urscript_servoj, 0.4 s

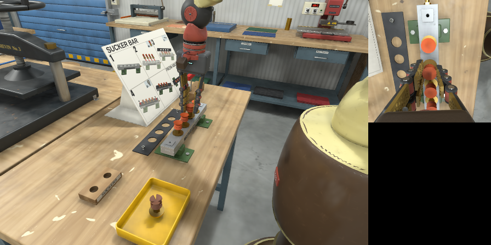R joints 11 3 38 103 0 34 87, 497 -93 102, 2 0 -100, -99 15 -2, 24. Torso joints 256. Camera 368 554 445, 19 -83 -53, -97 -24 2
servoj([0.2006, 0.0564, 0.6557, 1.8054, 0.0062, 0.5983, 1.5193])
rq_move(209)
set_torso([0.256])

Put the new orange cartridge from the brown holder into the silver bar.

servoj([0.2006, 0.0598, 0.6596, 1.8057, 0.0079, 0.5907, 1.5181])
rq_move(232)
